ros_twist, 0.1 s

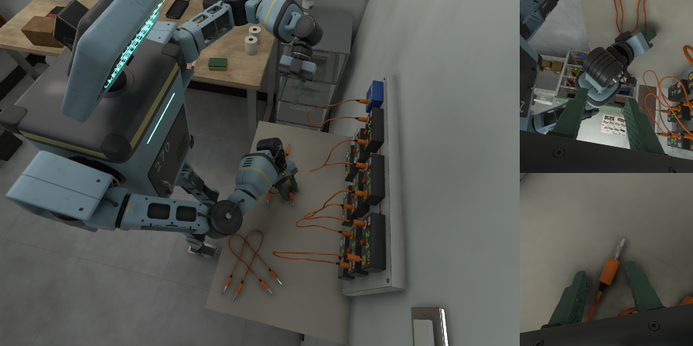R 482 37 16, 50 -37 -78, -60 -80 0, 44. L 406 248 288, -12 -74 -66, 99 -17 0, 43. Base. Camera 449 -366 896, -10 46 -88, 98 22 0

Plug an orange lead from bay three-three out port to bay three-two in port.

right_twist: {linear: {x: 0.004, y: -0.009, z: -0.001}, angular: {x: 0.00, y: 0.00, z: 0.00}}
right_gripper: {position: 0.004}
left_twist: {linear: {x: 0.000, y: 0.000, z: 0.000}, angular: {x: 0.00, y: 0.00, z: 0.00}}
left_gripper: {position: 0.043}
cmd_vel: {linear: {x: 0.000, y: 0.000}, angular: {z: 0.00}}
